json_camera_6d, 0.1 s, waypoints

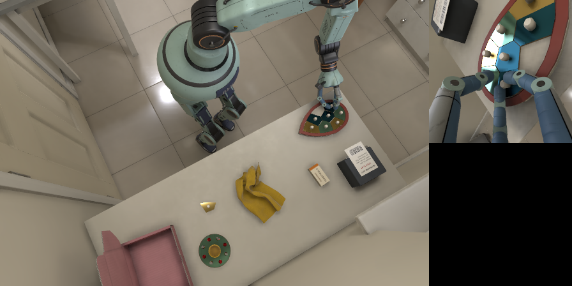R 484 -156 1216, 26 87 43, -25 -37 90, 15, tips 0 -19 147, 13 6 146, -12 6 146. Base. Camera 1933, 0 -26 -97
{"arm": {"position": [0.484, -0.156, 1.216], "rotation": [-0.934, 0.337, -0.120, -0.248, -0.368, 0.896], "gripper": 0.015, "thumb": [0.000, -0.019, 0.147], "index": [0.013, 0.006, 0.146], "middle": [-0.012, 0.006, 0.146]}, "base": [0.000, 0.000, 0.000]}

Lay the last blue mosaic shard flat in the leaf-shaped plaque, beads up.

{"arm": {"position": [0.484, -0.156, 1.218], "rotation": [-0.934, 0.338, -0.114, -0.241, -0.363, 0.900], "gripper": 0.001, "thumb": [0.000, -0.019, 0.146], "index": [0.007, 0.005, 0.144], "middle": [-0.007, 0.005, 0.144]}, "base": [0.000, 0.000, 0.000]}
